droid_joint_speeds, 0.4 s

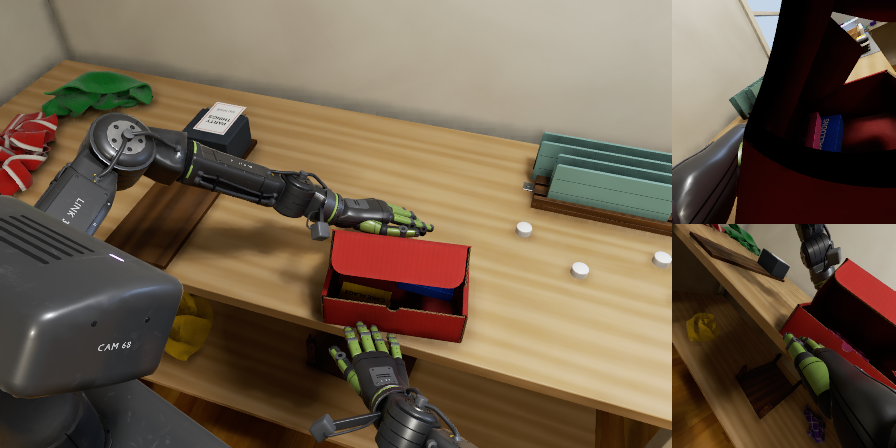R joints 70 55 -100 133 21 -43 64, 370 -68 791, 10 22 -97, 74 63 22, 29, tips 55 104 74, 26 144 96, 4 153 102, -17 144 99, -40 123 85. L joints 100 23 -133 75 33 8 89, 625 31 831, 11 -38 -92, -74 59 -33, 8, tips 54 -104 74, 24 -134 107, 4 -120 123, -14 -119 118, -34 -108 100. Torso joints 335. Base. Camera -11 -296 1618, 58 41 -71, 56 -83 -2

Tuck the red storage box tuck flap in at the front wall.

[0.07, -0.10, 0.02, -0.17, 0.14, 0.06, -0.07, 0.69, 0.000, 0.000, 0.000, 0.000, 0.000, 0.000, -0.003, 0.000, -0.001, 0.000, 0.000, 0.000, 0.000, 0.000, 0.000, 0.21, -0.09, -0.33, 0.01, 0.15, 0.17, 0.34, 0.90, 0.000, 0.000, 0.000, 0.002, -0.003, -0.003, 0.000, 0.000, 0.000, 0.000, 0.000, 0.000, 0.000, 0.000, 0.000, 0.000, 0.000, 0.000, 0.000]
